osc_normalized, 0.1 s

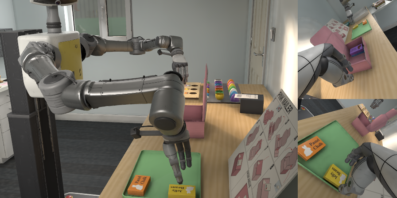R 678 -550 922, 18 -4 -98, -5 100 -5, 63, tips 12 11 134, 25 90 135, 7 90 135, -12 91 131. L 602 193 1002, 6 -16 -98, -36 92 -17, 6, tips 17 -39 134, 25 -61 135, 7 -61 136, -11 -62 131. Base. Camera 755 -1296 1347, -20 94 -28, 98 20 -3

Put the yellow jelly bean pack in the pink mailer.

[0.000, -0.003, -0.006, 0.000, 0.000, 0.000, -0.21, 0.000, 0.000, 0.000, 0.000, 0.000, 0.000, 0.000, 0.000, 0.000, 0.000, 0.000, 0.000, -0.002, 0.000, 0.001, 0.000, 0.000, 0.000, 0.89, 0.000, 0.000, 0.000, 0.000, 0.000, 0.000, 0.000, 0.000, 0.000, 0.000, 0.000, 0.000, 0.000, 0.000, 0.000]
